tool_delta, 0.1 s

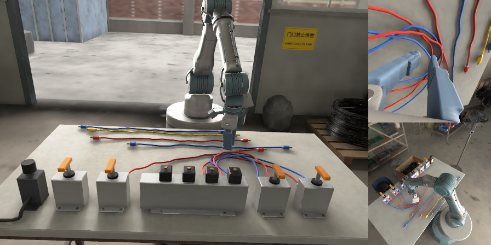R 195 488 928, 7 98 18, 35 -19 92, 22. Base. Camera 1369, 2 40 91, 100 -4 0

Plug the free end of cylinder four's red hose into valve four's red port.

R461545511496503481500
